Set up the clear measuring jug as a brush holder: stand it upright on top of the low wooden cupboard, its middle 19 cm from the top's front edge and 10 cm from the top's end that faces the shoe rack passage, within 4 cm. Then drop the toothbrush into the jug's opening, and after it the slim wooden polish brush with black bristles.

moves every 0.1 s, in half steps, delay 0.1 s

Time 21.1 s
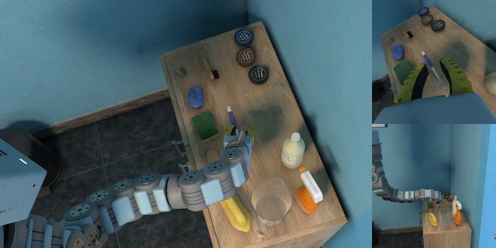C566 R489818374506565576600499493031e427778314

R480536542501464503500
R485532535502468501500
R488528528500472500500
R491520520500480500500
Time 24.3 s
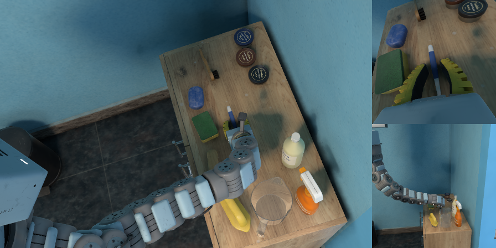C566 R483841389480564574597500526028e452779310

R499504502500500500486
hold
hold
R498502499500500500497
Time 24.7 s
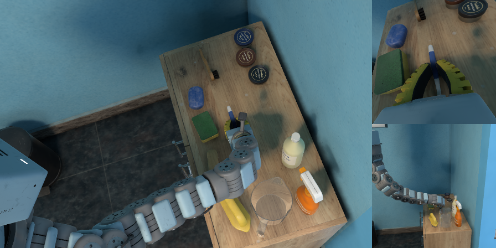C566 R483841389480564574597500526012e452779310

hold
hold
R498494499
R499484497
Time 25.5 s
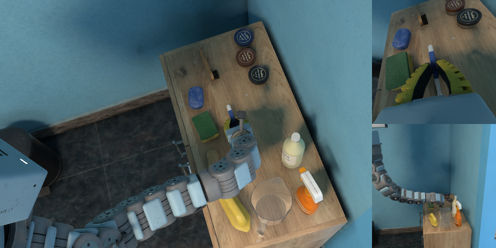C566 R484833387482565574596496527011e447779312

R511460470503494473500
R517466466502492466500
R515470465500490465500
R518468464498492464500
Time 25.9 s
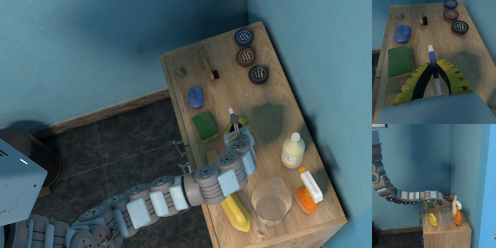C566 R486825380494567574592475531011e437780313

R519466465498492464500
R513470464496490464500
R516468463493490465500
R518466462492490464500
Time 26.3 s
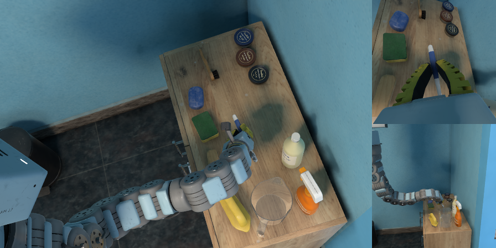C566 R489817371508569572580452537011e430781311

R519466465489490465500
R518468462488490467500
R518466462486490466500
R519466460484490467500
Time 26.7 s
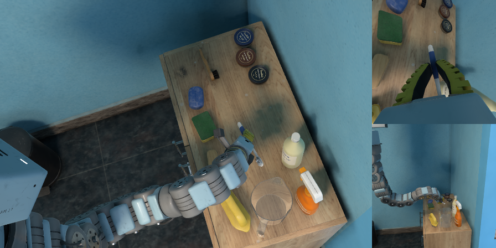C566 R493810362521571567562437547011e427781307

R516466461483490469500
R519464460483490469500e505498467
R516466461480488470500
R519464460478488471500
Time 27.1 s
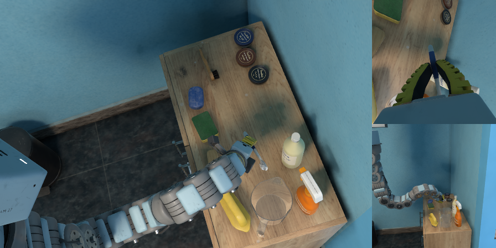C566 R496802354533573560542432560011e426781301

R516464461477488473500
R517466460476488475500
R520464458475486476500
R520462458473486477500
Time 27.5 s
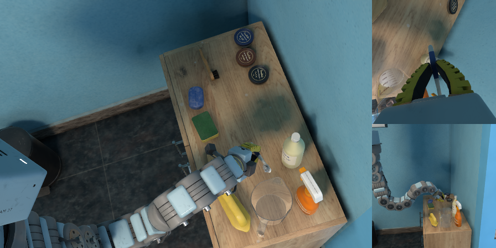C566 R499795344543575550523438575011e428779295

R518462458472488479500
R516466457471488481500
R519466456471486481500
R521468457468486482500
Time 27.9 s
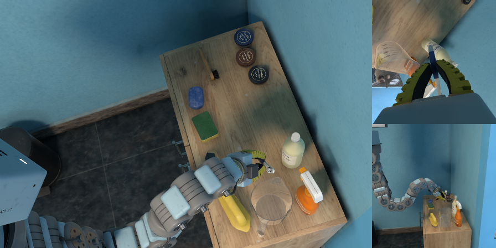C566 R503787335551577538505453588011e433775289

R519480456467486486500
R519492451468486489500e527478462
R520504448467486490500e529478443
R520512448466484492500e529474432
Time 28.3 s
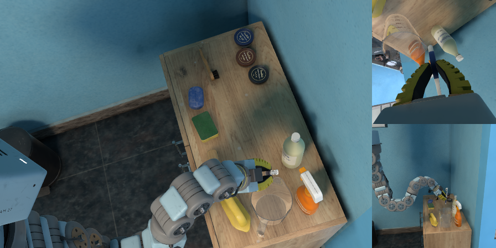C566 R507783325556579525491475597011e439770281

R518516453472486495500e523472436
R513516460476488496500e516472446
R508510471482492497500e509476463
R505504483490496498500e506482476
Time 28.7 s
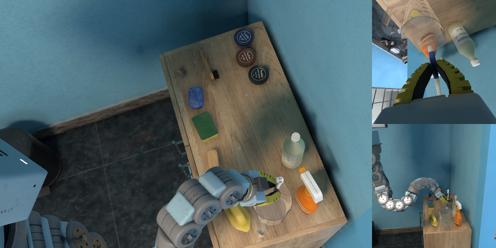C566 R510787315557581514481497598011e444764268

R502502494496498500500
hold
hold
hold
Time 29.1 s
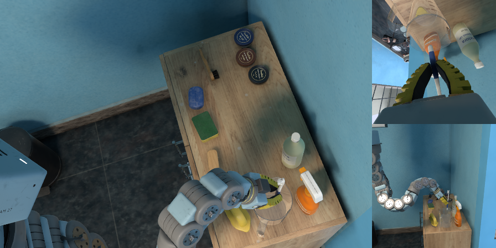C566 R511787314557581512480500598011e445762265

R500512500e498498488
R500528500e496496479
R501552498e488510482
R503568499501500498500e479526487
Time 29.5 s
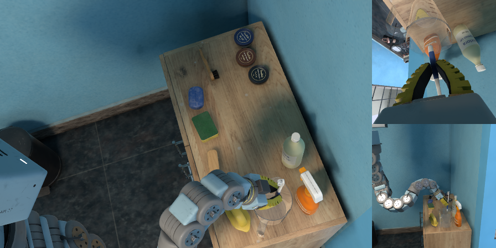C566 R511792314557581512480500598011e445761263

R501574498
R499570497
R501560498
R501548498
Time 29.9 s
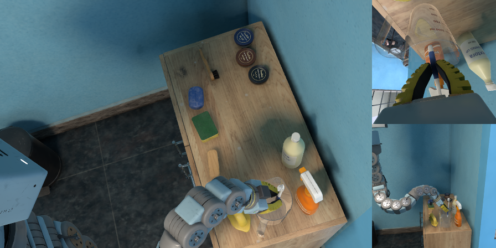C566 R512807314558581512479500598011e441768262

R499534497
R499522497
hold
hold
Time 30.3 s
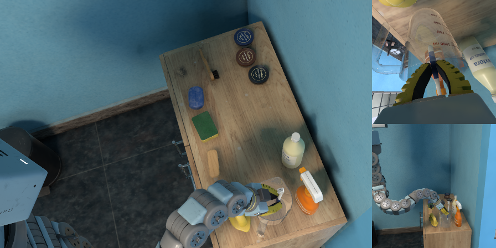C566 R512814314558580512479500598011e439771262

hold
R501502498
hold
R501502498
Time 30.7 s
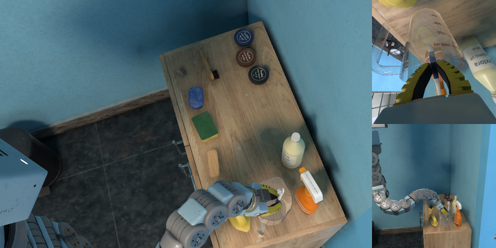C566 R512814314558580512480500598011e439772262

hold
hold
hold
R500500500500500500519
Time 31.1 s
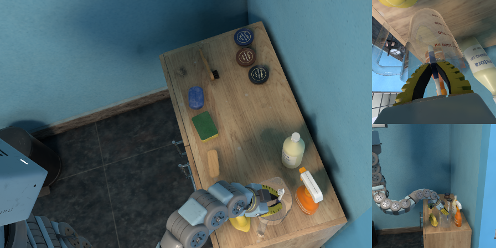C566 R512814314558581512480500598011e439772262

hold
hold
hold
R498494499
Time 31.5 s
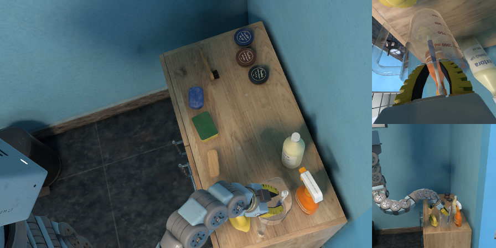C566 R512814314558580512479500598029e439772262

R496482498
R494462499
R490440502
R489424506e515462500
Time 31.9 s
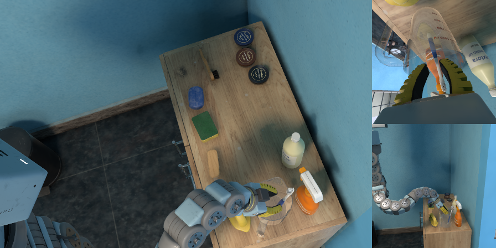C566 R511808313558580512480500598029e439770261

R492418509e524456504
R496424514e531450504
R499446513e531450498
R499470508e520464498
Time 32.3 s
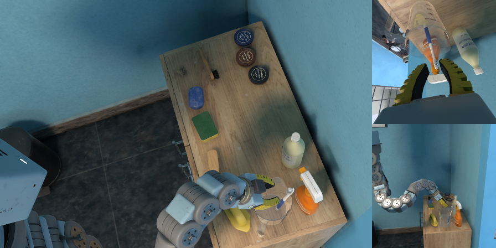C566 R509791315558580512479500598029e443761261

R498486506
hold
hold
hold
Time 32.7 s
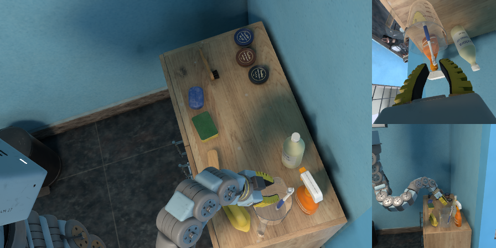C566 R508789316558581512480500598029e446756261

hold
hold
R500498500
hold
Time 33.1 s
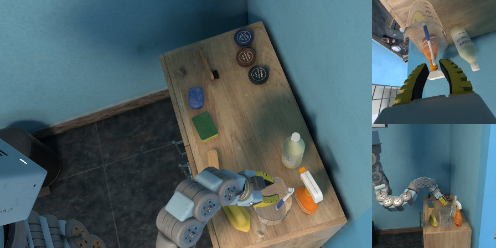C566 R509789316558581512480500598029e446756261

hold
R499500502
hold
B500501500
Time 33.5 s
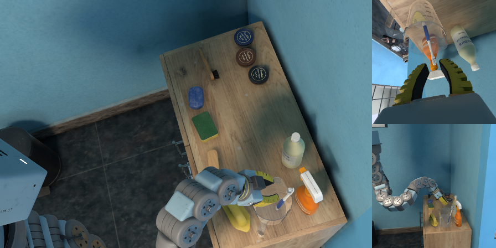C566 R508788316558581512479500598029e446756261

B500509500
B500523500
B500538500
B500549501
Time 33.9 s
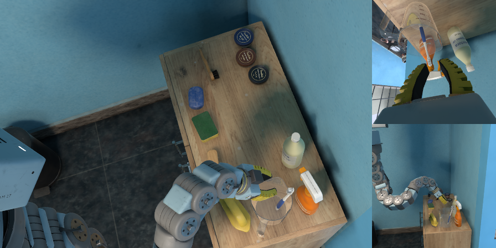C566 R507788322558581512479500598029e445756265

B500554501
B500553500
B500546500
B499535500
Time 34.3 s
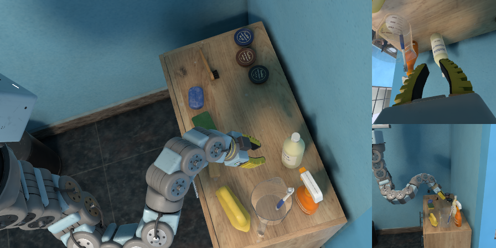C566 R501788345558581512479500598029e439756287

B499520500
hold
hold
hold
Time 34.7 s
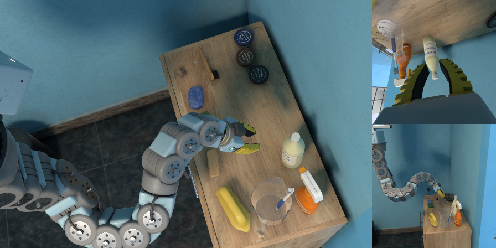C566 R499788352558580512479500598029e436756297

hold
hold
hold
R498502506504502500500
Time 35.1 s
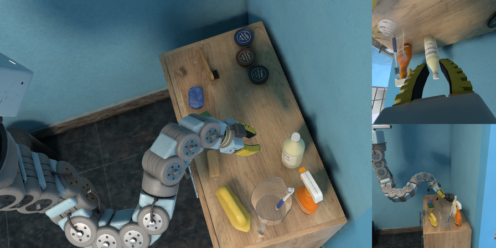C566 R499788352558581512479500598029e436756297

R494506515508504501500e499496497
R489512526514506504500e498498499
R487516536522510505500e492514508
R481520549528512505500e485530515
